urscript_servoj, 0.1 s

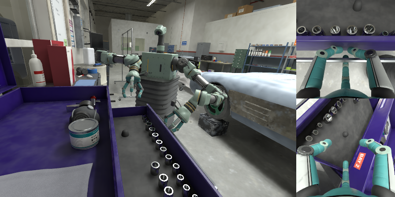R joints 96 17 -92 115 -154 86 -69, 541 69 178, 62 35 -70, 73 -58 36, 80, tips 0 -48 146, 41 24 147, -42 24 147. L joints 35 56 -29 98 -119 70 -104, 572 309 39, 51 -51 -69, -37 -86 36, 17, tips 0 14 145, 14 -9 146, -16 -9 147. Torso joints 333. Camera 1189 505 427, -84 -43 -33, -47 88 5
servoj([1.6696, 0.2994, -1.6092, 1.9987, -2.6892, 1.5010, -1.2070]) # right
rq_move(112) # right
set_thumb([0.000, -0.048, 0.146]) # right
set_index([0.041, 0.024, 0.147]) # right
set_middle([-0.042, 0.024, 0.147]) # right
servoj([0.6032, 0.9699, -0.5131, 1.7043, -2.0698, 1.2261, -1.8170]) # left
rq_move(225) # left
set_thumb([0.000, 0.014, 0.145]) # left
set_index([0.014, -0.009, 0.146]) # left
set_middle([-0.016, -0.009, 0.147]) # left
set_torso([0.333])

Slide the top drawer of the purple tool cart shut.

servoj([1.6685, 0.3003, -1.6085, 1.9968, -2.6883, 1.4992, -1.2079]) # right
rq_move(111) # right
set_thumb([0.000, -0.048, 0.147]) # right
set_index([0.042, 0.024, 0.147]) # right
servoj([0.7326, 0.8397, -0.6035, 1.6168, -2.1712, 1.2572, -1.7779]) # left
rq_move(206) # left
set_thumb([0.000, 0.023, 0.147]) # left
set_index([0.020, -0.012, 0.147]) # left
set_middle([-0.018, -0.010, 0.147]) # left
